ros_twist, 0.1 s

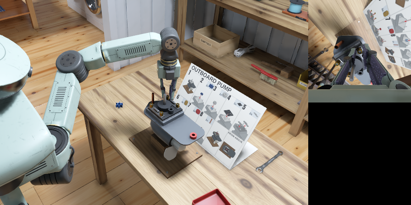R 758 96 261, 0 0 -100, 85 -53 0, 19. Base. Camera 112 -639 1008, 48 61 -63, 79 -61 0

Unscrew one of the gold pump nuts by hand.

twist: {linear: {x: 0.000, y: 0.000, z: 0.000}, angular: {x: 0.00, y: 0.00, z: -2.00}}
gripper: {position: 0.020}
cmd_vel: {linear: {x: 0.000, y: 0.000}, angular: {z: 0.00}}
